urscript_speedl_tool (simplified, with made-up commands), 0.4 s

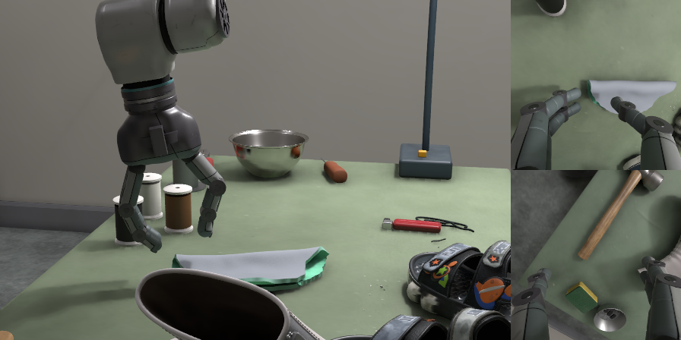R -256 223 279, 0 100 0, 83 0 56, 126, tips 0 -75 146, 12 74 147, -12 74 147. L -91 306 874, 17 99 2, 98 -17 13, 42, tips 0 30 145, 12 -29 147, -12 -29 146. Camera 367, 0 26 97, 100 0 0

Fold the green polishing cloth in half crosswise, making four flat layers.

right: speedl(in_tool([0.000, 0.000, 0.000, 0.00, 0.00, 0.00]), a=5)
right: rq_move(0)
right: set_thumb([0.000, 0.000, 0.000])
right: set_index([0.000, 0.000, 0.000])
right: set_middle([0.000, 0.000, 0.000])
left: speedl(in_tool([-0.009, -0.004, 0.039, -0.01, 0.00, 0.01]), a=5)
left: rq_move(178)
left: set_thumb([0.000, -0.004, 0.000])
left: set_index([0.000, 0.004, 0.000])
left: set_middle([0.000, 0.004, 0.000])
